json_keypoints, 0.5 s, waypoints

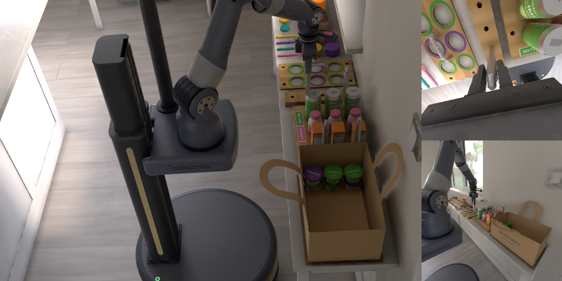R 433 257 158, 0 0 -100, 0 -100 0, 22. Base. Camera 257 -1338 1468, -9 69 -72, 99 2 -11
{"arm": {"points": [432.6, 257.3, 278.4, 432.6, 278.0, 158.4, 432.4, 235.7, 158.5]}, "base": [0.0, 0.0, 0.000]}

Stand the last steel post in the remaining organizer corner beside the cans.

{"arm": {"points": [432.6, 255.2, 296.4, 432.6, 269.5, 176.4, 432.5, 240.2, 176.5]}}
